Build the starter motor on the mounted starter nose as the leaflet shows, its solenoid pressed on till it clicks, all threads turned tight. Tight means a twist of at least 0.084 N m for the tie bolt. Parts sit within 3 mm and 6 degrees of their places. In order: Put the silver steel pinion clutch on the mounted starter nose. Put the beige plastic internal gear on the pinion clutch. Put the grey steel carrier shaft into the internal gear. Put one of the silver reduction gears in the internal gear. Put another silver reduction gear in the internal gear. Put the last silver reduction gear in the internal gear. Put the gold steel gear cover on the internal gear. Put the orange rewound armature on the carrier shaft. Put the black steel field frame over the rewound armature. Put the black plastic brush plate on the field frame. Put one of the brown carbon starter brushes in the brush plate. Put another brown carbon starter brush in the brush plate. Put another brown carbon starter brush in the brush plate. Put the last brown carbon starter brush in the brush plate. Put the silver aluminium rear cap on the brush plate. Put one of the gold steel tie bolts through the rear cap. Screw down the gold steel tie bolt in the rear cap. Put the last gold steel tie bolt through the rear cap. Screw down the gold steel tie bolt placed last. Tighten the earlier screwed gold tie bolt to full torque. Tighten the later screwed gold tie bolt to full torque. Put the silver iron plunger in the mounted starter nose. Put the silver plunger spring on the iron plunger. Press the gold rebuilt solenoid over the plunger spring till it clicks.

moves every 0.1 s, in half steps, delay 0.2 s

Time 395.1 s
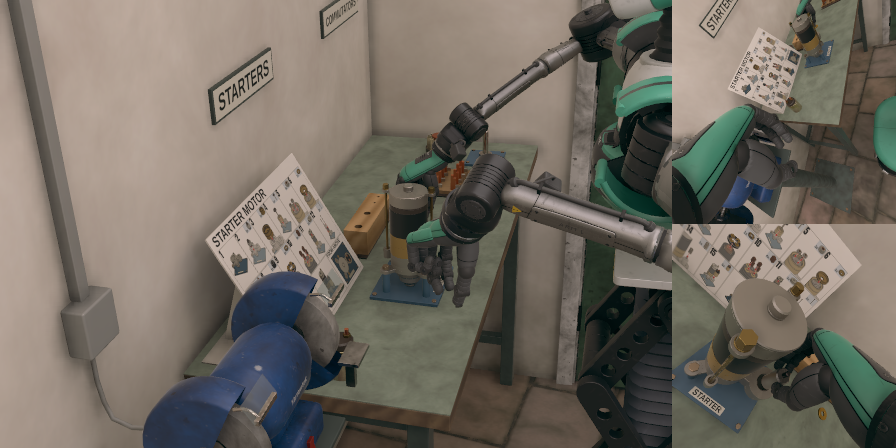C526 R531703679500600501401500514017t515530624i524561625m506562625r490543556l478541551e626619707 L530654513501600500538500408024t515473624i523433625m506434625r490459566l479461560e612621456

R500530500e486504498
R500534500
R500528500
R500516500
hold
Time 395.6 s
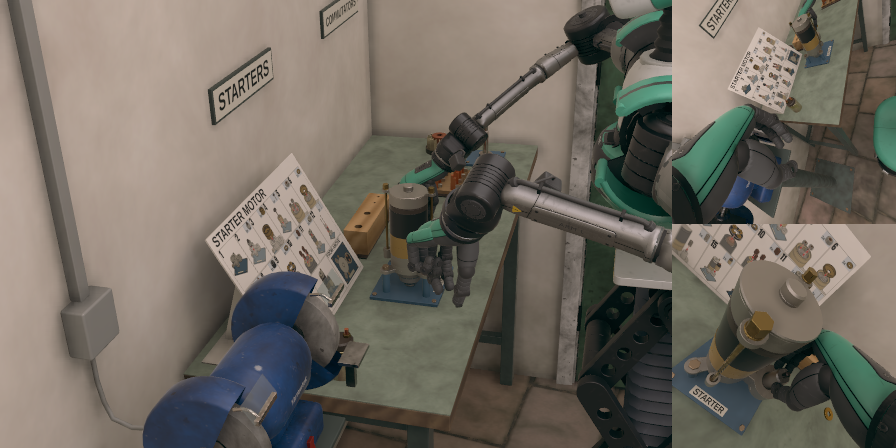C526 R531709679500600501401500514017t515530624i524561625m506562625r490543556l478541551e623620707 L530654513501600500538500408024t515473624i523433625m506434625r490459566l479461560e612620456

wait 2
R500500500t501510497i499495498m500495498
Rt500503499i500498499m500498499
Rt500499500i500501500m500501500
R502500500t500499500i500502500m500502500
Rt500498500i500502500m500502500
